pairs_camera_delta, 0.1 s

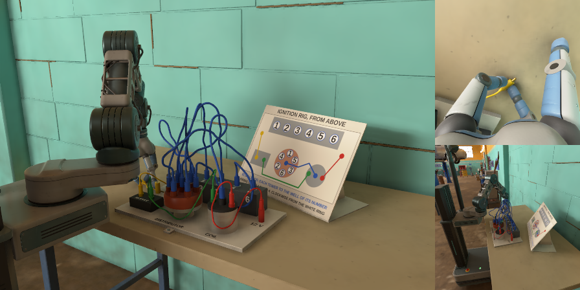R -272 123 1531, 3 96 26, 84 -17 52, 8, tips 0 -13 157, 112 0 149, 0 14 157, -115 0 145. Base. Camera 529, -2 -96 -27

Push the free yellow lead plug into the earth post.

position x=+0 y=+1 z=+0 rotation rx=+0.1 ry=+0.1 rz=+0.1 grip=-8 thumb thumb_x=+0 thumb_y=+5 thumb_z=-2 index index_x=+0 index_y=+0 index_z=+0 middle middle_x=+0 middle_y=-7 middle_z=-3 ring ring_x=+7 ring_y=+0 ring_z=+5 | base forward=+0 left=+0 turn_left=+0.0
